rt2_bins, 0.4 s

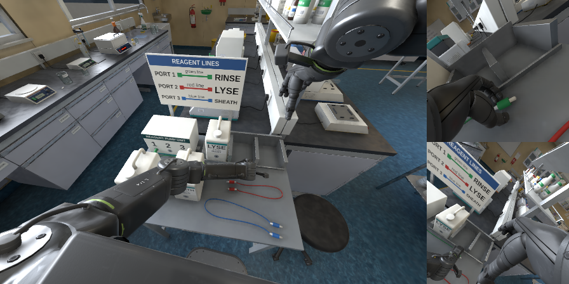R 462 -99 487, 0 0 -100, 100 0 0, 81, tips 13 -10 103, 18 89 104, 3 90 105, -11 90 102, -24 88 86. L 545 -93 13, 4 -15 -99, -100 -6 -3, 28, tips 13 -19 104, 20 -60 105, 5 -59 105, -8 -34 55, -18 -33 50. Base. Camera 130 15 688, 65 13 -75, 20 -98 0

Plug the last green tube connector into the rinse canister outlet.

0 128 128 128 128 128 128 0 128 128 128 128 128 128 128 128 128 128 128 128 128 128 128 128 128 128 128 128 128 186 128 124 128 128 131 128 128 133 128 128 128 128 128 128 128 128 128 128
